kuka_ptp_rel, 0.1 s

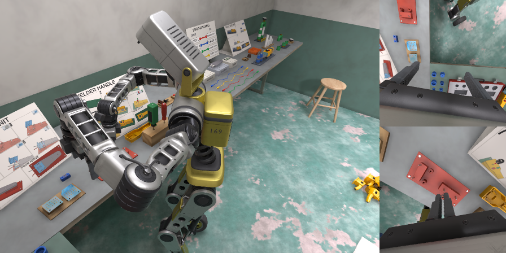R joints 84 15 -92 98 -97 88 66, 391 4 109, 0 0 -100, 30 -95 0, 7. L joints 147 72 -123 115 -66 103 -89, 339 330 316, 0 0 -100, -77 64 0, 110. Torso joints 434. Base. Camera -3 846 883, 4 -80 -59, -99 -9 6

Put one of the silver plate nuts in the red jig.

R: PTP_REL {A1 -0.97, A2 -3.77, A3 -1.02, A4 -4.23, A5 -0.69, A6 -0.77, A7 -3.94}
R: GRIP(4.4)
